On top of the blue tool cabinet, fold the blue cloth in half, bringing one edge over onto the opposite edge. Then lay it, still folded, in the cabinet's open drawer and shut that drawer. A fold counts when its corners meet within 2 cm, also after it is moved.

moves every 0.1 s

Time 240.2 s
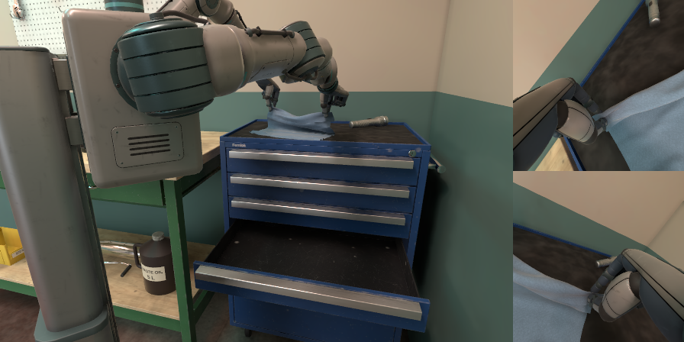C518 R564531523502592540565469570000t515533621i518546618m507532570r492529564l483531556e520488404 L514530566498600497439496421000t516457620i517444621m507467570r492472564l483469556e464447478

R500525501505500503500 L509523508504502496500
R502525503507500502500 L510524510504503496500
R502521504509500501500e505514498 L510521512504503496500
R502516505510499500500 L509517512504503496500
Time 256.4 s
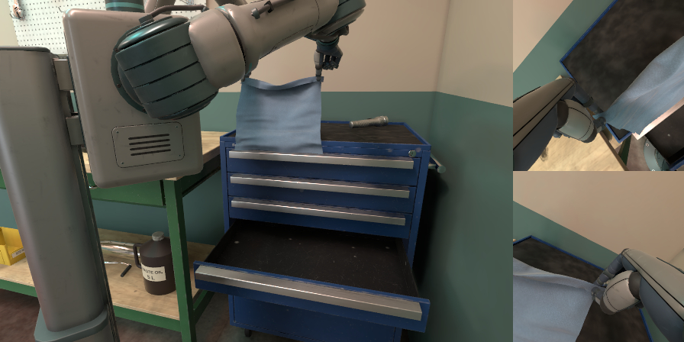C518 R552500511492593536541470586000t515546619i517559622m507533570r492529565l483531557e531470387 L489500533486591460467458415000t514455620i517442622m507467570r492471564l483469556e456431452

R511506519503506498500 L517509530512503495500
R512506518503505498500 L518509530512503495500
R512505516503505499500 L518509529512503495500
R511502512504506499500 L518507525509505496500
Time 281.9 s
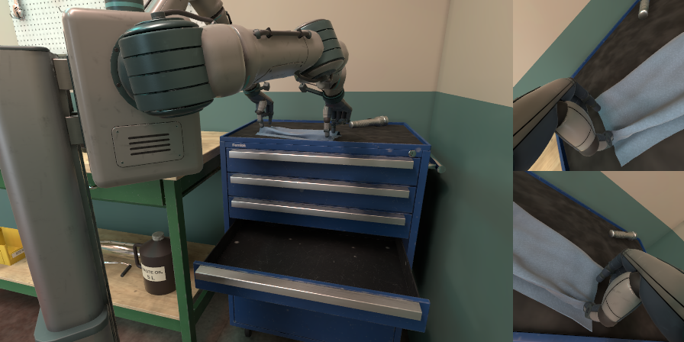C518 R563544507496599511556493582021t515520622i515575623m507536587r491531578l482532570e527489398 L509542549503600506445507417021t515481622i515425623m506464587r491468579l482468570e457439473

R504502504 L504504506
R503503504 L504504505
R503504503 L504505504
R502503502 L503505504
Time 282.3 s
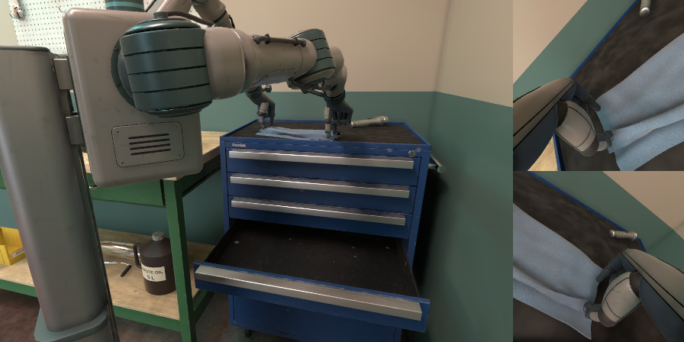C518 R565545509496599511556493582021t515519622i515575623m507536587r491531578l482532570e524492401 L510544551503600506445507417021t515481622i515425623m506464587r491468579l482468570e459441475

R501502501t500502500
Rt500509499i500492500m500499498r500500498l501500499
Rt501515496i501485498m500498496r500499496l502499496
Rt501517496i502483498m500498496 L500500500
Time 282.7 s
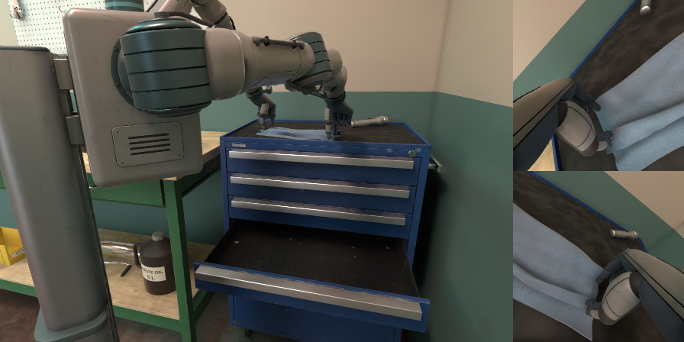C518 R565545509496599511556493582010t515527621i515569623m507535585r491531577l482532569e524493402 L511544552503600506445507417021t515481622i515425623m506464587r491468579l482468570e459441476

Rt500493501i500506500m500501502r500500501l500501502
Rt499488503m500501503l500501502
Rm500502503
Rl500501502
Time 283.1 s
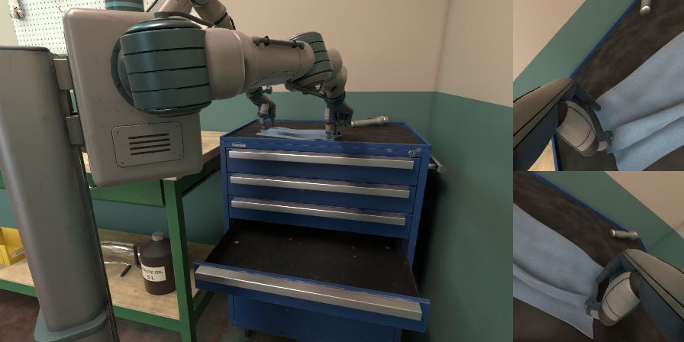C518 R565545509496599511556493582017t515522622i516573623m507536586r491531578l482532569e524493402 L511545552503600506445507417021t515481622i515425623m506464587r491468579l482468570e459442476

hold
hold
R498501499 L499501497
R497501496 L497501494500501499500
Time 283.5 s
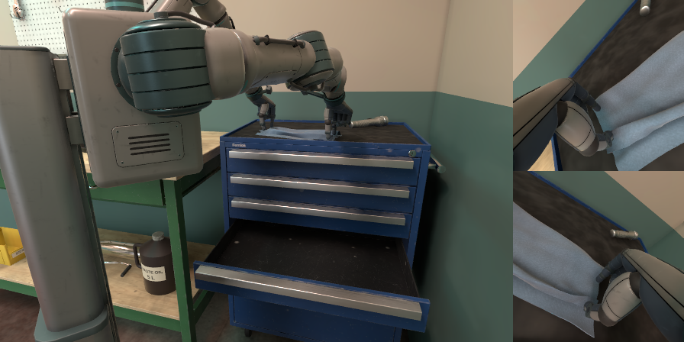C518 R565546509496599511556493582020t515520622i515575623m507536587r491531578l482533570e524492401 L510545551504600506445507417021t515481622i515425623m506464587r491468579l482468570e458441476

R497501495 L496501492
R496501495 L495501492
R496501495500500501500e508499491 L495501492
R497501495e507498491 L496501493
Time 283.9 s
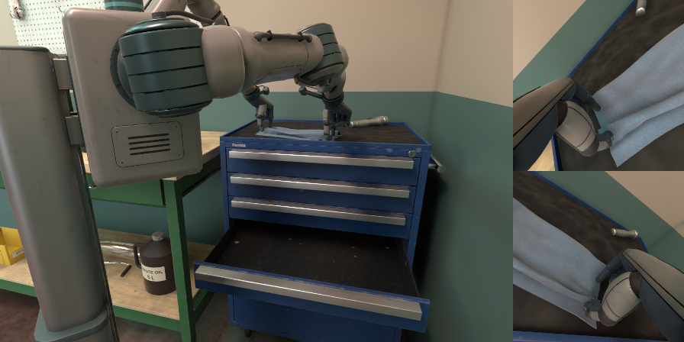C518 R563546506495599512556493582020t515520622i515575623m507536587r491531578l482533570e528490398 L508545548505600506444507417021t515481622i515425623m506464587r491468579l482468570e454440477

R498502495 L496501493
R498500496 L496501493
R498500497
L499500499
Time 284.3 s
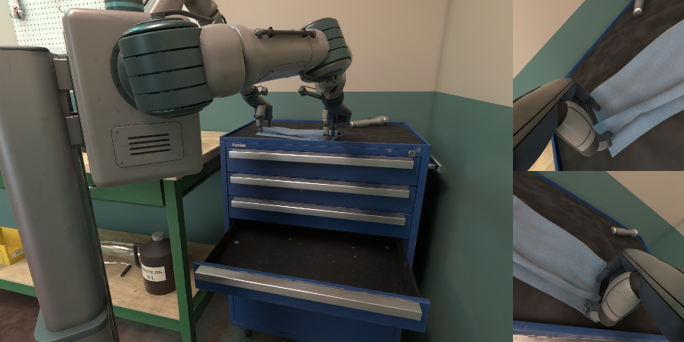C518 R562546505495599511556493582020t515520622i515575623m507536587r491531578l482533570e530488395 L507545545505600506444507417021t515481622i515425623m506464587r491468579l482468570e452439476

hold
hold
R498494500 L497496497499500501500
R496487499499500501500 L495490494499500502500
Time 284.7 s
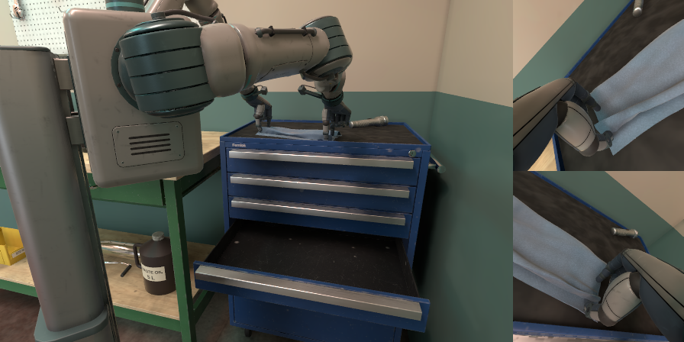C518 R562545505495599511556494582020t515520622i515575623m507536587r491531578l482533570e530488395 L507544545504600505444506417021t515481622i515425623m506464587r491468579l482468570e452438475

R495483499498500501500 L498485492499500502500
R493484501t500506500i500497500 L502483493498500502500t500496500i500503500
R488488503498499501500 L506487493
R484494504498499502500t500506500 L509492492498500501500t500496500
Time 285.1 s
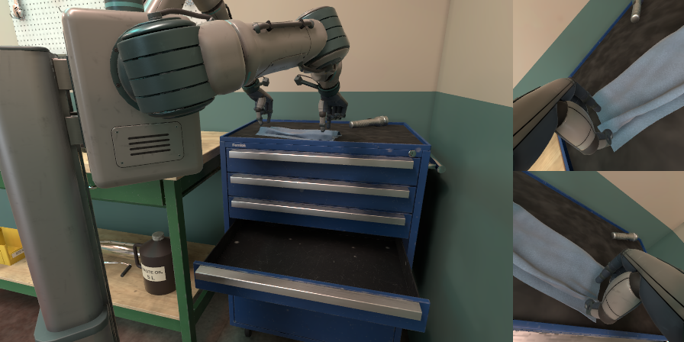C518 R558539505493599508556497583014t515525622i516572623m507536587r491531578l482533570e529484396 L508538541502600503444503417017t515477622i515427623m506464587r491468579l482468570e457435466

R484498505498500502500t500504500i500498500 L508497491497500502500t500496500i500503500
R486499503498500501500 L507498492
R492500501 L504500495499500501500t500497500
L502500498t500497500i500502500
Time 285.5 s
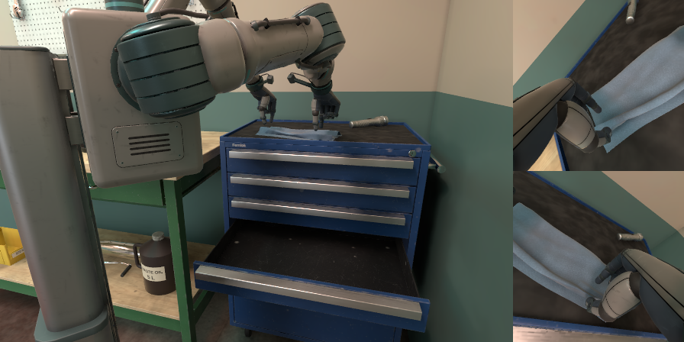C518 R553538506492599506556499583011t515528622i516571623m507536587r491531578l482533570e527482397 L510538538500600500444500417012t515474622i515429623m506464587r491468579l482468570e462436461

Ri500499500 Li500502500
Li500502500
Rt500501499i500502500 Li500502500
Rt500509497i500495499m500499499r500500498l501500499 Lt500498500i500501500r500500499
Rt502518494i502485497m500498496r500499496l501499497 Lt500490497i501509498m500501497r500501496l501500498
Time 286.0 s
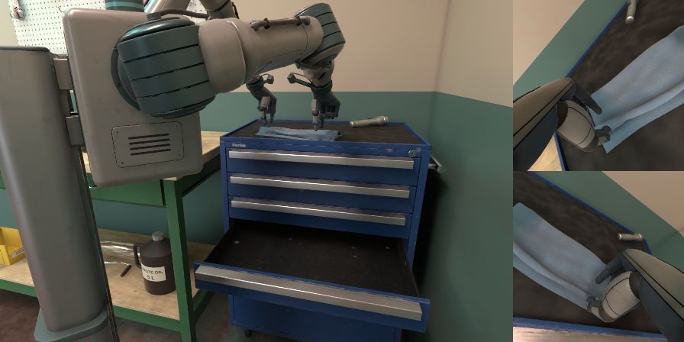C518 R553538506492599506556499583008t515530621i516570623m507536586r491531578l482533570e527482397 L511538538500600500444500417009t515472622i515432623m506464587r491468579l482468570e462436461

Rt500498501i500500501m499500500r500501500l500500501 Lt502480493i503518495m500502496l501501496
Ri499504501r500500501l500500502 Lt500497499i500502500m500501500r500500499l500500501
Rt499491503i498506501 Lt501494498i501506499m500501499r500501498l500500499
R500504500t499499500i499500500 L500504500t499513504i498486503m500499503r500500502l500499503
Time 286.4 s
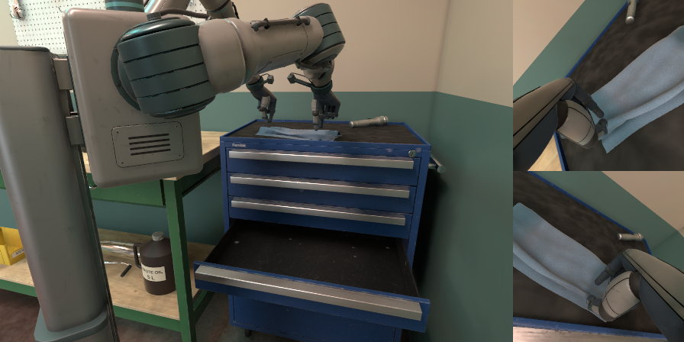C518 R553538506492599506556499583007t515530622i515568623m506536586r491531578l482532570e527482397 L511538538500600500444500417000t516462619i516440621m506465585r491469577l482468569e462436461

R499509500500500501500t501511497i501490499m501499498r500499498l501500499 L500509501i499492501r500500501
R499513500t500500501i500498500m500500501r500500499l501500500 L500513501t499510503i499492501
R499513501t501505499i501496499m501500500 L500513501
R499512501t499494501i499503500m500501501e501508501 L500513500l500500501
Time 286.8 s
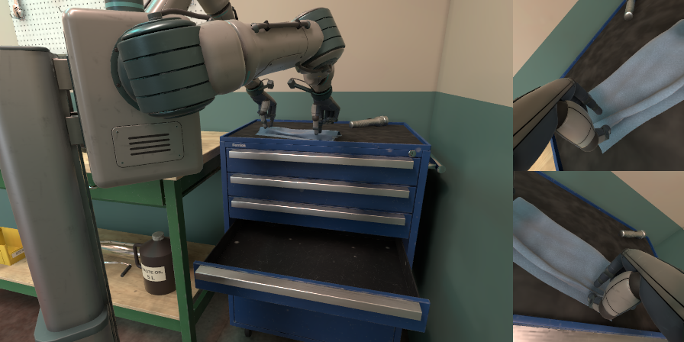C518 R553543506491599506556500583001t515534621i516563622m506536586r492531578l482532570e527484397 L511542539500600500444500417007t515471622i515433622m506464587r491469578l482468570e462437464

R499510500i500502500 L500511500
R500507499 L500507500
Rt500498501
hold
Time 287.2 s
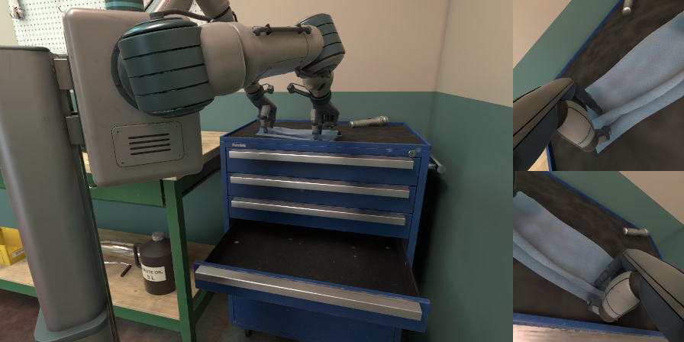C518 R552546506491599506556500583006t515530622i516565622m506537586r492531578l482532570e528486397 L511545539500600500444500417008t515472622i515433622m506464587r491469578l482468570e462438467

Rt500503500i499502500 Lt500496500i500498500
R500500500t500506500i499501500 Lt500495500i500499500
Ri500501500 Lt500495500
Rt500505500 Lt500496500
Rt500504500 Lt500496500
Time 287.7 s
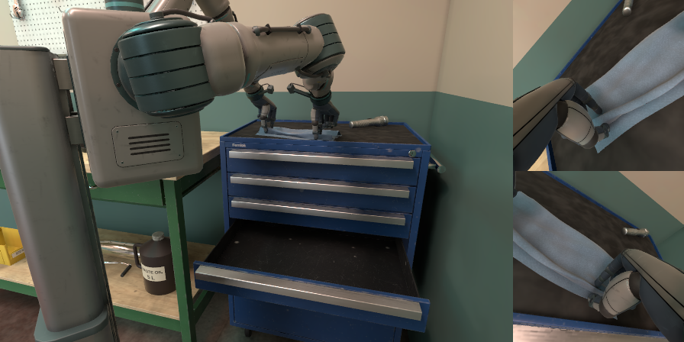C518 R552546506491599506556500583001t515536622i515566622m506537587r492531578l482532570e528486397 L511545539500600500444500417003t515467622i516432622m506464587r491469578l482468570e462438467

Rt500504500 Lt500496500
Rt500504500i499506501 Li500495501
Rt500504500 Lt500497500
Rt500504500 Lt500497500
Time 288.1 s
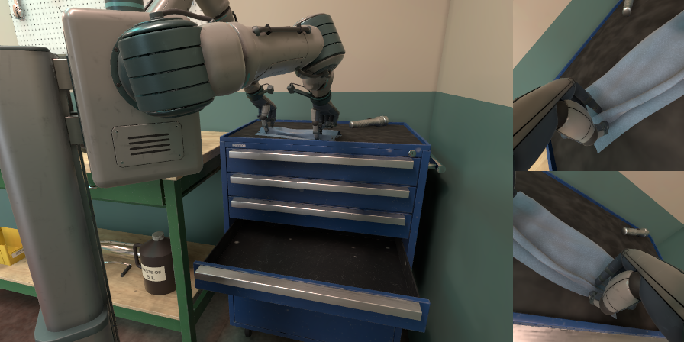C518 R552546506491599506556500583000t515539622i515570623m506537587r492531578l482532570e528486397 L511545539500600500444500417001t515463622i516428623m506464587r491469578l482468570e462438467

Rt500504500i500501500 Lt500497500
Rt500505500m500499500 Lt500496500
hold
Rt500506499 Lt499496500
Lt499496500
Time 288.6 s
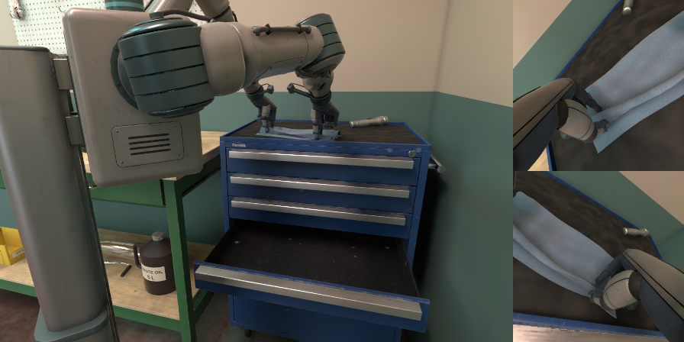C518 R552546506491599506556500583000t516541623i515571623m506537587r492531578l482532570e528486397 L511545539500600500444500417000t516460623i516427623m506463588r491469578l482468570e462438467

Rt499507499
Rt499506498i500496500 Lt499494499
Rt501515492i502484497m500498497r500499497l500500499
Rt503527485i504473493m500498496r500499496l501499497 Lt499493499
Rt503530482i505471490m500498496r500499496l502499496 Lm500501499
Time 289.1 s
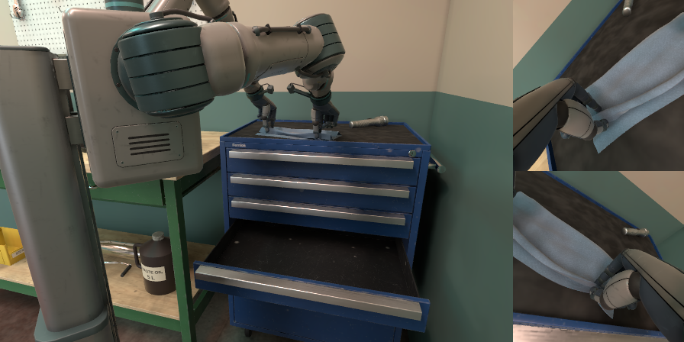C518 R552546506491599506556500583000t517546621i516561622m506538586r492531576l482532569e528486397 L511545539500600500444500417000t516459624i516427623m506463588r491469578l482468570e462438467

Rm500498496r500499496l502500496
Rt502526485m501498496r500499496l502500496 Lt500492496i500511499r500500499
Rm501498496r500499496l501499496 Lt500495498i500507499
Rm501498496r500499496l501499496 Lt499494498i500508499
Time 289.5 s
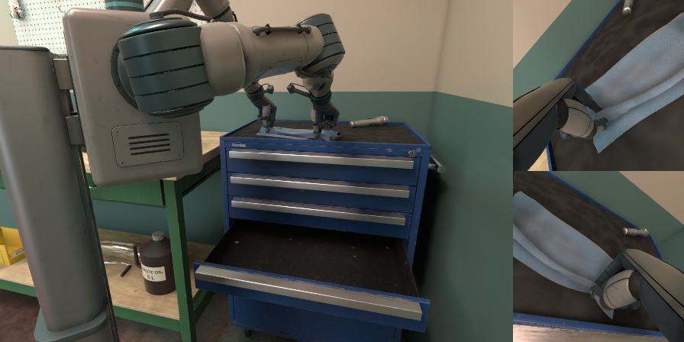C518 R552546506491599506556500583000t517547621i516561622m506538584r492530572l484531563e528486397 L511545539500600500444500417000t516457623i515434623m506462588r491469578l482468570e462438467

Rm500498496r500499496l500499496
Rr500499496 Li500501500
Rm500498496r500499496l500500498
Rr500499496l501501498
Rm501498496r500500496 Lt499498498i500501500
Rl500501499
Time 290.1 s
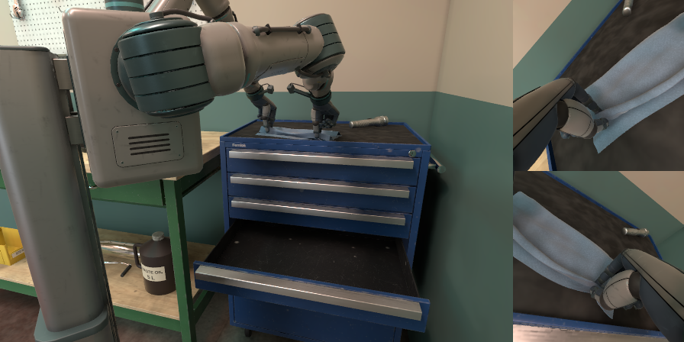C518 R552546506491599506556500583000t517547621i516561622m506537582r492528566l484531558e528486397 L511545539500600500444500417000t516458623i516436622m506462588r491469578l482468570e462438467

Rm500499496 Lt500488495i501506499m500502498r500500499l501500499
Rr500501497 Lt502477489i503517495m500502496r500501496l501501497
Lt503468483i505527490l502501496
Rm501499496 Lt503469483i505526490m501502496r500501496l502501496
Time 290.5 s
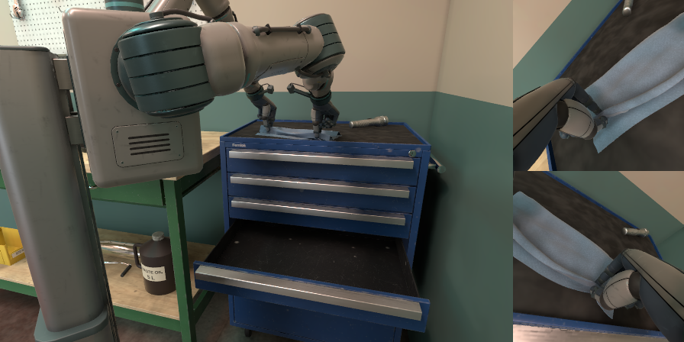C518 R552546506491599506556500583000t517547621i516561622m506537580r492529564l483531557e528486397 L511545539500600500444500417000t517454621i516441622m506463586r492469576l482469568e462438467

Rm501499496l501500500 Lm501502496r500501496l502500496
Rm501499496 Lm501502496r500501496l501501496
Rm500499496 Lt502471483i505527489m500502496r500501496l501501496
Rm500499496 Lm500502496r500501496l501501496
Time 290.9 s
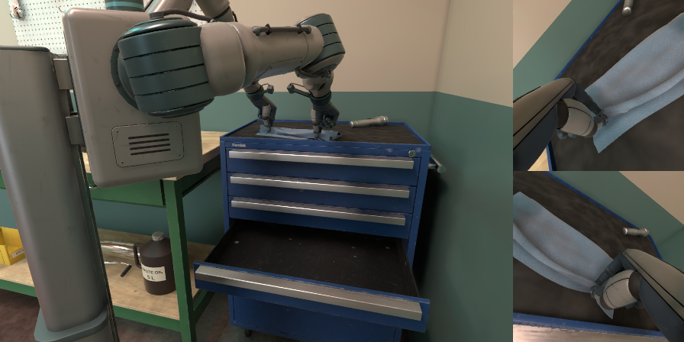C518 R552546506491599506556500583000t517547621i516561622m506537578r493529564l483531556e528486397 L511545539500600500444500417000t519452622i516440622m506463584r492470572l484470562e462438467

Lm500502496r500501496
Rm500499497 Li505528489m500502496r500501496l500500498
Rm500498498 Lm501501496r500501496l500499498
Rm500498498 Lm501501496r500501496
